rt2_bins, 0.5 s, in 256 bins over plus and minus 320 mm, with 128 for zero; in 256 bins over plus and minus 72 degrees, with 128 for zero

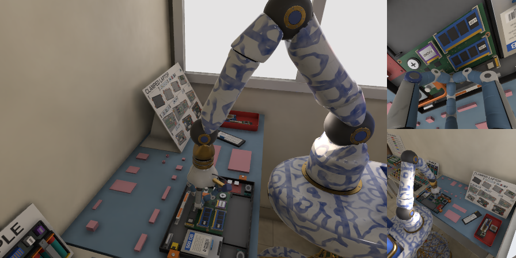R 424 104 821, 0 0 -100, 87 50 1, 7, tips 0 -11 131, 11 5 132, -9 5 132. Base. Camera 303 649 1401, 23 -84 -50, -97 -26 0

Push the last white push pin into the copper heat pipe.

0 128 128 127 128 128 128 232 128 128 128 128 128 128 128 128 128 128 128 128
